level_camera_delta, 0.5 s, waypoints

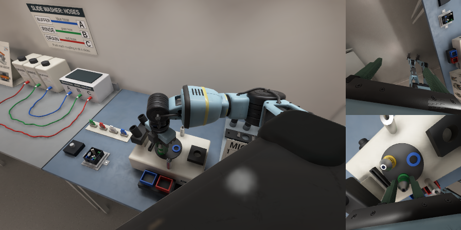R -45 530 365, 0 100 0, 73 0 -68, 34. L -445 249 15, 0 100 0, 85 -1 53, 110. Base. Head -32 44. Camera 654, 0 69 72, 100 0 0

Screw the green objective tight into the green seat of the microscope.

R500501499500378500500 L500500500 B500500500 E499500
